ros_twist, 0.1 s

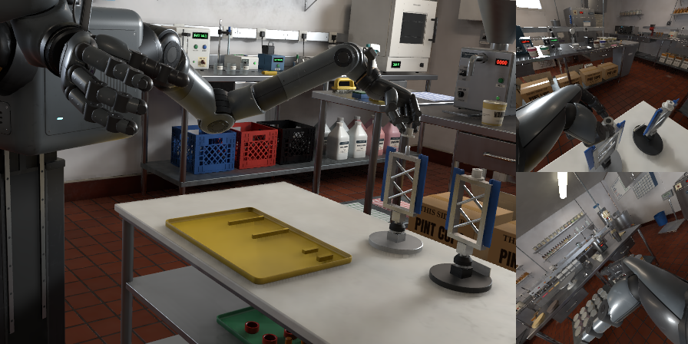R 511 -280 447, 91 32 -27, 32 -95 -4, 96, tips 17 -13 122, 29 106 123, 6 107 125, -18 107 121. L 493 644 291, 45 -37 -81, -63 -78 1, 2, tips 24 -32 124, 25 -63 126, 6 -36 73, -12 -33 68. Base. Camera 940 -792 528, -49 84 -25, 85 52 7

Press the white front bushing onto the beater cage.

right_twist: {linear: {x: 0.000, y: 0.000, z: 0.000}, angular: {x: 0.00, y: 0.00, z: 0.00}}
right_gripper: {position: 0.096}
right_thumb: {thumb_x: 0.000, thumb_y: 0.000, thumb_z: 0.000}
right_index: {index_x: 0.000, index_y: 0.000, index_z: 0.000}
right_middle: {middle_x: 0.000, middle_y: 0.000, middle_z: 0.000}
right_ring: {ring_x: 0.000, ring_y: 0.000, ring_z: 0.000}
left_twist: {linear: {x: -0.001, y: 0.004, z: -0.027}, angular: {x: 0.00, y: 0.00, z: 0.00}}
left_gripper: {position: 0.000}
left_thumb: {thumb_x: 0.000, thumb_y: 0.000, thumb_z: 0.000}
left_index: {index_x: 0.000, index_y: 0.000, index_z: 0.000}
left_middle: {middle_x: 0.000, middle_y: 0.000, middle_z: 0.000}
left_ring: {ring_x: 0.000, ring_y: 0.000, ring_z: 0.000}
cmd_vel: {linear: {x: 0.000, y: 0.000}, angular: {z: 0.00}}
